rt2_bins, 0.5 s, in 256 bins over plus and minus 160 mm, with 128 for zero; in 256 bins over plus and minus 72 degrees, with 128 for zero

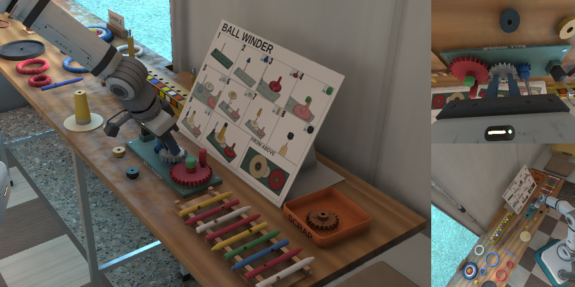R 586 -3 55, 38 23 -90, -49 87 1, 20. Base. Camera 536 -1147 745, 11 85 -51, 99 -13 0

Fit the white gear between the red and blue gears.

0 128 128 119 128 128 128 220 128 128 128
